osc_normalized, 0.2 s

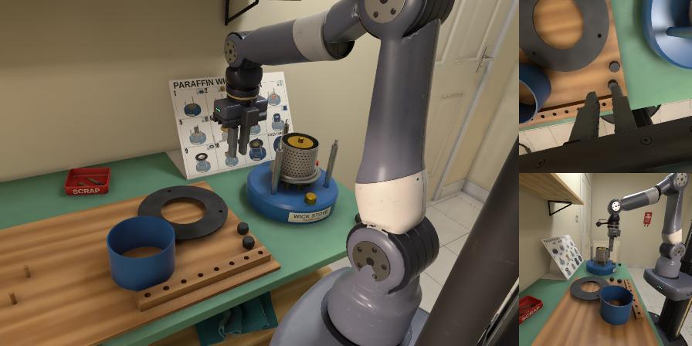R 456 -66 240, 0 0 -100, -23 -97 0, 17. Base. Camera -44 524 650, 51 -69 -51, -77 -64 10

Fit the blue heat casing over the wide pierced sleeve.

[0.015, 0.291, 0.003, 0.002, -0.006, 0.137, 0.69, 0.000, 0.000, 0.000]
